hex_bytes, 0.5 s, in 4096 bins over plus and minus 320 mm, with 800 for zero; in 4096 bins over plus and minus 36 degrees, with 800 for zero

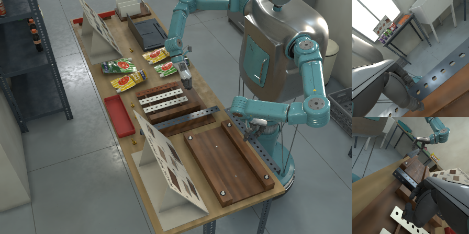R 10 1230 1459, 1 100 -3, 37 -3 -93, 5, tips 18 33 107, 18 62 108, 6 44 74. L 299 1221 1111, -8 100 -1, -90 -8 -42, 33, tips 12 -3 125, 19 -51 124, 7 -51 124. Base. Camera 2178, -2 70 71, 100 3 0

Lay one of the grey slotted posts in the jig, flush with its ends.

800800800800800800F3480080080080080080080080080081D7EA8187F680F85AD00800800800800800800800800800800800800
